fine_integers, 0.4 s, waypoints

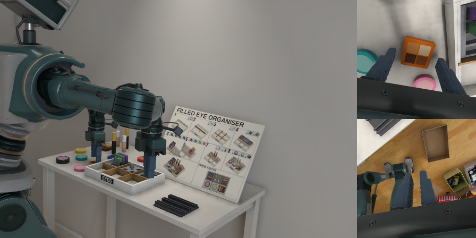R 298 -302 159, 0 0 -100, -5 -100 0, 13. L 349 222 38, 0 0 -100, -15 -99 0, 69. Base. Camera -296 -1292 604, 56 80 -23, 83 -56 7
29841,-30189,15944,-31359,779,20,1291,34902,22197,3761,31276,-2404,-26,6903,0,0,0

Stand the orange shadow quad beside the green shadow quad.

29819,-30157,15953,-31357,781,23,1291,34905,22091,1126,31301,-2400,1,6903,3,-1,0
